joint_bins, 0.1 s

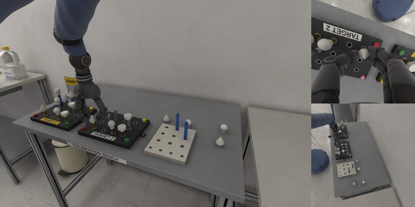R joints -42 136 39 135 -56 13 65, 558 -269 72, 1 3 -100, -26 97 2, 22, tips 0 -23 176, 15 21 178, -15 21 179. Torso joints 604. Base. Camera 101 -799 462, 81 38 -45, 42 -91 -2

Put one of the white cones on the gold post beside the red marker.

127 128 128 128 128 127 128 11 128 128 128 128 128 128 128 128 128 128 128 128 128
